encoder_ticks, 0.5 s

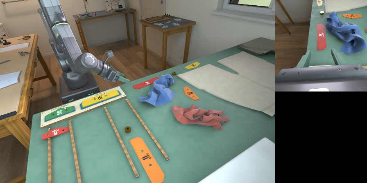R joints -10 27 119 -111 -54 -137, 400 254 870, -5 75 -66, 100 6 0, 62. Torso joints 324. Base. Camera 1059 56 1302, -73 30 -61, 43 90 -8
1935,2353,3405,780,1438,494,62,324,0,0,2048

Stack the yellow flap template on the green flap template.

1717,2402,3321,879,1546,587,62,324,0,0,2048
